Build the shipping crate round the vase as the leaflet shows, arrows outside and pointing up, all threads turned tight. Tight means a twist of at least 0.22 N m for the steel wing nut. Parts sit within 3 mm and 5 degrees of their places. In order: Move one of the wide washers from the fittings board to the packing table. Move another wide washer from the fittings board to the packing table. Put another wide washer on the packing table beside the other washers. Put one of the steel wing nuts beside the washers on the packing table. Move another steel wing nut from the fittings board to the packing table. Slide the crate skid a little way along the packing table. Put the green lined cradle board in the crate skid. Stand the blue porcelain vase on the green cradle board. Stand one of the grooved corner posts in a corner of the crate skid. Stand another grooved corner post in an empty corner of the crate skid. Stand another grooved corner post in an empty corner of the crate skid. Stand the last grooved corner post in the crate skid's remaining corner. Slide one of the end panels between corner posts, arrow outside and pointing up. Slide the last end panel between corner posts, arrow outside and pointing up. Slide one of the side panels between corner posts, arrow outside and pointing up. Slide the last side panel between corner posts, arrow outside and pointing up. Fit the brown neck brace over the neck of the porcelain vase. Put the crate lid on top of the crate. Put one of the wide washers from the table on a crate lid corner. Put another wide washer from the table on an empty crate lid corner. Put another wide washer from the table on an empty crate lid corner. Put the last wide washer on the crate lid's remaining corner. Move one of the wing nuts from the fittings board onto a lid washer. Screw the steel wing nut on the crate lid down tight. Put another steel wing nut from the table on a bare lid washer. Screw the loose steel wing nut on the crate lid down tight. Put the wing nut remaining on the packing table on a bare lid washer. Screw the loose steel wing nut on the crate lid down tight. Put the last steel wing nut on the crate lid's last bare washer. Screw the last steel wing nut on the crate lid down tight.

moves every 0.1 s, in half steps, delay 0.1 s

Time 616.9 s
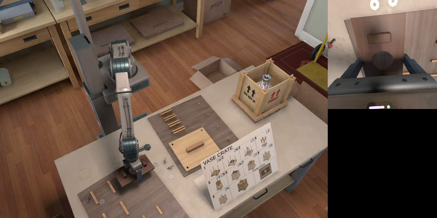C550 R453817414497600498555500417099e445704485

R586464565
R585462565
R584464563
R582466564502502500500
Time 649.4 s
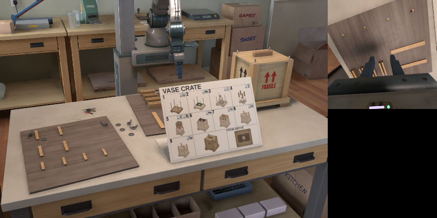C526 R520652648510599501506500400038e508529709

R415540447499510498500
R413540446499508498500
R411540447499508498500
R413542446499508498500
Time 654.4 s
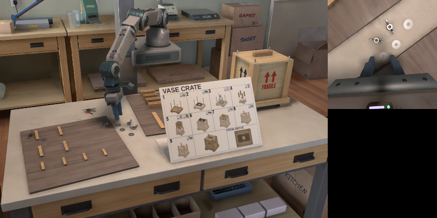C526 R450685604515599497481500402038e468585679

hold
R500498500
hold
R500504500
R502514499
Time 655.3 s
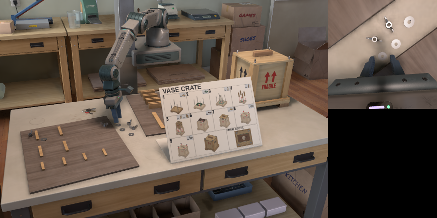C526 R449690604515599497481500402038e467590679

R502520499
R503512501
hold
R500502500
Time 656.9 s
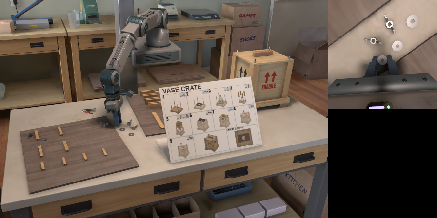C526 R450693603515599497481500402023e467592678

R559436517
R577444523
R591452528
R598456529
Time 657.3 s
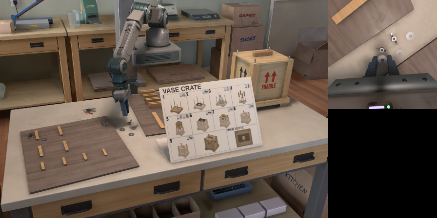C526 R461681606514599497481500402023e474575680

R598458529
R598460529
R598460529
R600458530
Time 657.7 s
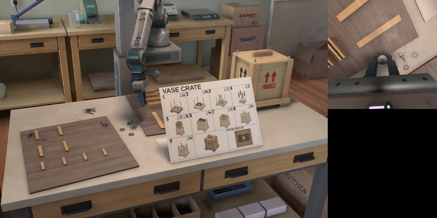C526 R482672612514599497481500402023e486560684

R602458529
R602458529
R600460530499500498500
R600458530
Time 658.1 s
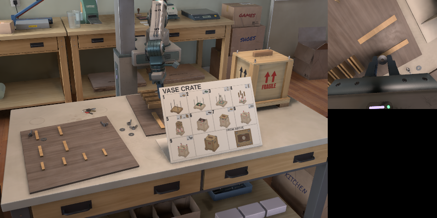C526 R503663618514599497481500402023e498550689

R601458532
R602458529
R602460529
R600458530
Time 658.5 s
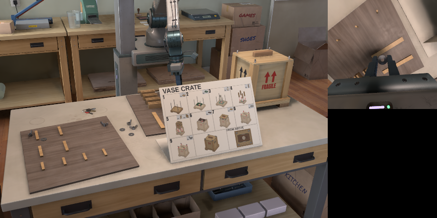C526 R527653625515599497481500402023e512541698

R600458530
R602458529e554484534
R602460529
R602458529
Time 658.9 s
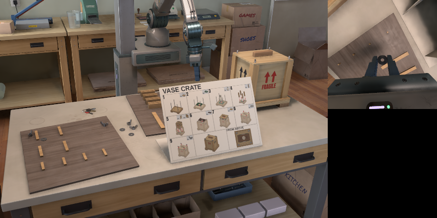C526 R549644631514599497481500402023e523537705

R600458530
R600458530
R600460528
R600460528
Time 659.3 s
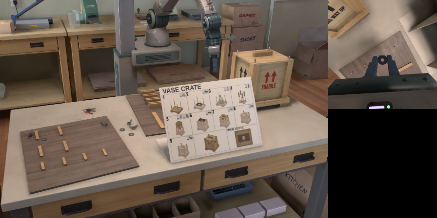C526 R570635637514599497481500402023e531536711

R600460528
R600460530
R600460530
R600458530499500498500
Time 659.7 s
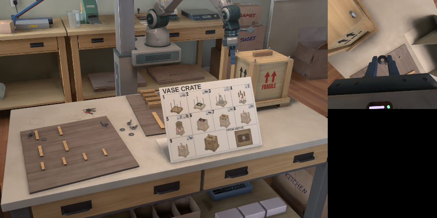C526 R589628642514599498481500402023e538538714

R598460529
R590464526
R568474519
R544482513
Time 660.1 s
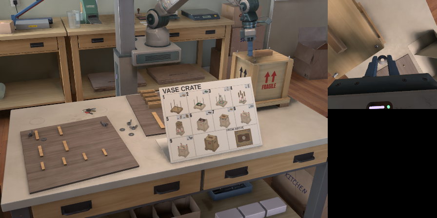C526 R611619648515599497481500402023e548544717

R519490507
R505496502
hold
hold
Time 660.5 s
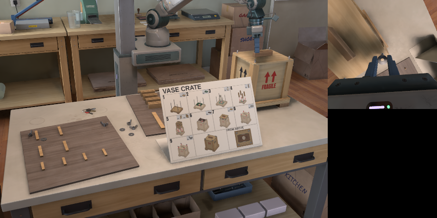C526 R615617649515599497481500402023e549545717

hold
R498512501
R500524500
R500534500
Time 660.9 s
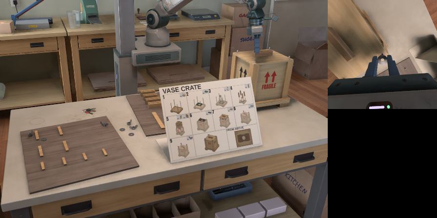C526 R615618649515599497481500402023e549545717

R500536500
R500532500
R500522500
R500512500
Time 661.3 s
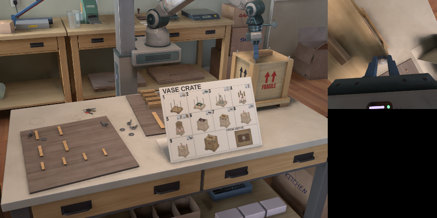C526 R615625649515599497481500402023e550547717

R500508500
hold
hold
hold
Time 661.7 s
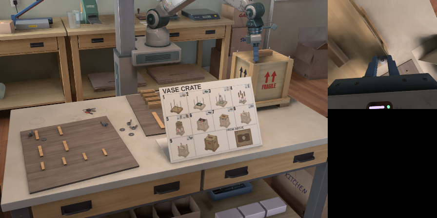C526 R615628649515599497481500402023e551548716

R500502500
R500506500
R500510500
R500512500
R500510500
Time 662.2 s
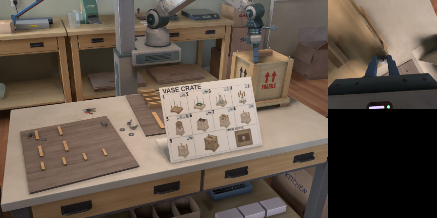C526 R615629649515599497481500402023e551548716

R500506500500500500513
hold
R498502501
hold
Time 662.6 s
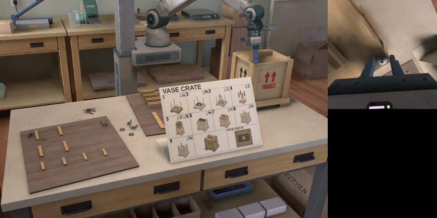C526 R615630649515599497481500402036e551548716

R500498500
R500488500
R499476498
R489462496500504500500
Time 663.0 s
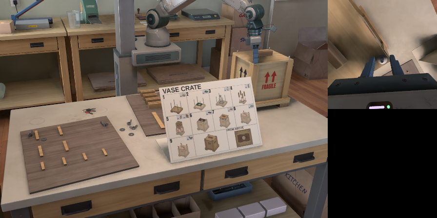C526 R615629649515599497481500402036e551548716

R476460491500506500500
R455476479499512498500
R435500471498516496500
R423520463500520496500
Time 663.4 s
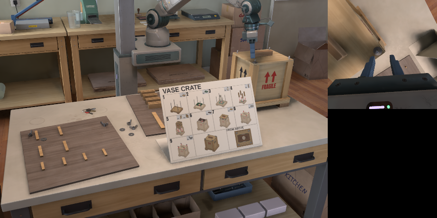C526 R606623645516599495474500404036e546542717

R416530462500522496500
R411538458498522496500
R407540458498524496500
R407540458498524496500
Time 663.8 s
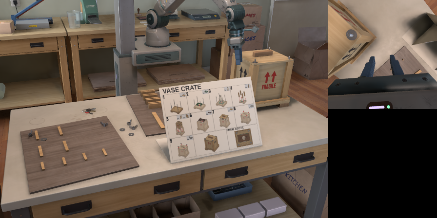C526 R590630638518598492460500408036e540539715

R407540458498524496500
R410542459498522496500
R410542459496522497500
R409542457496524497500
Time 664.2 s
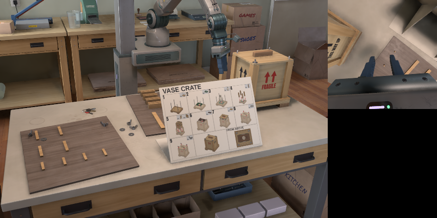C526 R571638629519598488445500416036e533538710

R409540457496524497500
R410540459496522497500
R410540459496522495500
R408540459496524495500
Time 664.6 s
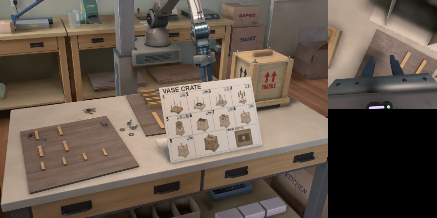C526 R552647621518597483432500427036e526540704

R407540458496524497500
R409540457496522497500
R410542459496522497500e469530466
R408540459496524497500
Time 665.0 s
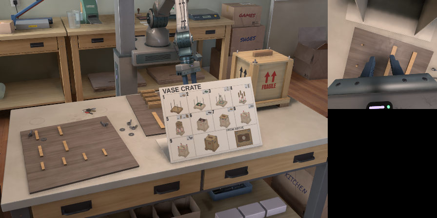C526 R529657611517596477419500441036e516546695

R410540459496524497500
R409540457495524498500
R407540458495522498500
R407540458495524498500
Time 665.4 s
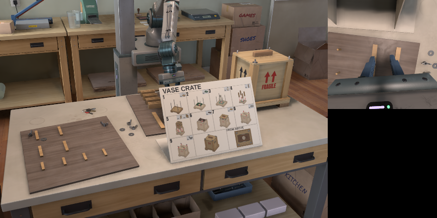C526 R512665603514595472411500454036e510552690

R404542457495524498500
R404542457496524500500
R407540458496524500500
R410540459495524498500
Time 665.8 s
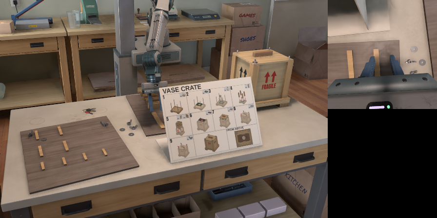C526 R492673594510594467404500471036e500562683

R408540459495522498500
R411538460496522500500
R420534462496520500500
R442526472496514500500
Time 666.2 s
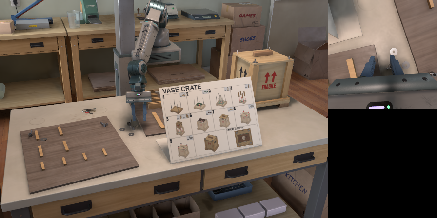C526 R473682586505593463401500487036e491575678

R461516483497510499500
R483506492
hold
hold
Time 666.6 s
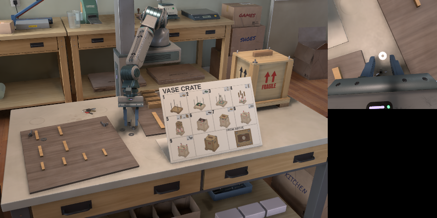C526 R466685583503592462400501493036e487583676

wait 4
R501500502
hold
hold
hold
R499508498
R498518496
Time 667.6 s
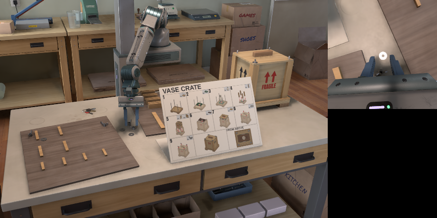C526 R466685583503592461400500493036e487583676

R498532492
R499540489
R501538488
R500528491498500501500
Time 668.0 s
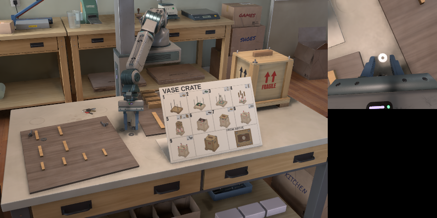C526 R466692581503592462400501493036e486591675

R500516496
R499508498
hold
hold
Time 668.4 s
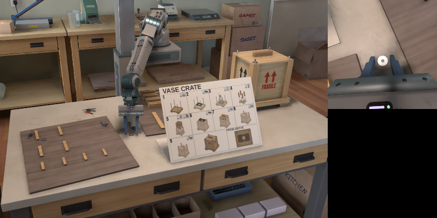C526 R466695580503592461400500493036e486594675

R500504500501500502483
hold
hold
hold
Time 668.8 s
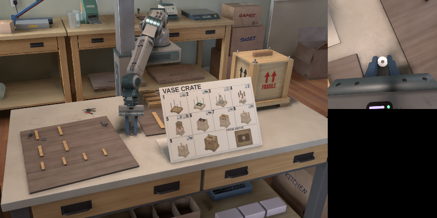C526 R467695580503592461400500493023e486594675

R499504498500500500495
hold
R498504501
hold
hold
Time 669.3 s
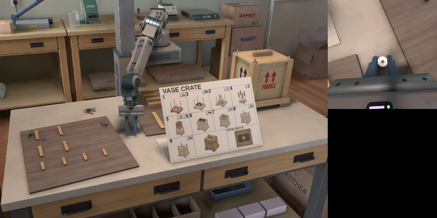C526 R466695580503592461400500493023e486594675

R499492503
R499476503
R501444506
R501420517
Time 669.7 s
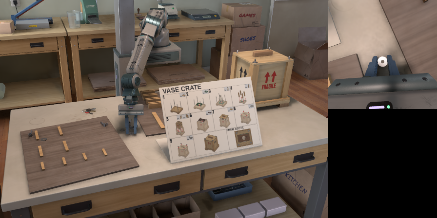C526 R466693580503592461400500493023e486592675

R504404527
R505400538
R507400543
R506400546e521402539
